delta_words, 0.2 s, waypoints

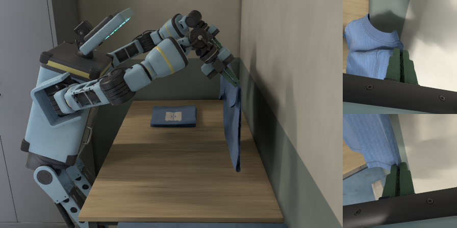R 216 353 1272, 67 74 -2, 74 -67 -5, 3. L 245 352 1924, 67 74 -3, 74 -67 -4, 3. Base. Camera 831, -1 34 94, 100 3 0

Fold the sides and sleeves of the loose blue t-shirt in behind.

R right 0 tipaway 0 close 2 L right 0 tipaway 0 close 2 B500500500
